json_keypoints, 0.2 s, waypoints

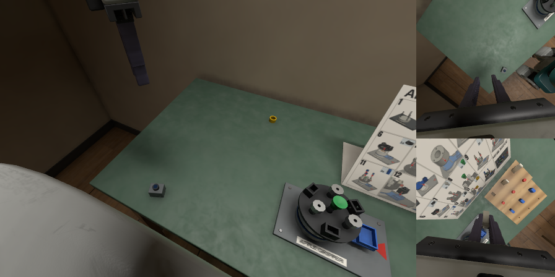R 474 -376 199, 1 -1 -100, -85 -53 0, 17. L 400 329 307, 0 0 -100, -61 -79 0, 36. Base. Camera 140 35 512, 59 29 -76, 44 -90 0
{"right": {"points": [473.8, -375.0, 318.7, 490.0, -366.0, 198.8, 458.8, -385.5, 198.7]}, "left": {"points": [399.8, 328.9, 426.7, 383.0, 306.8, 306.7, 416.8, 351.0, 306.7]}, "base": [0.0, 0.0, 0.000]}

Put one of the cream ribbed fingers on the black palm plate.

{"right": {"points": [465.3, -335.8, 318.7, 472.0, -327.5, 198.8, 459.1, -343.5, 198.7]}, "left": {"points": [399.7, 328.8, 426.4, 382.9, 306.6, 306.4, 416.7, 350.8, 306.4]}, "base": [0.0, -0.1, -0.001]}
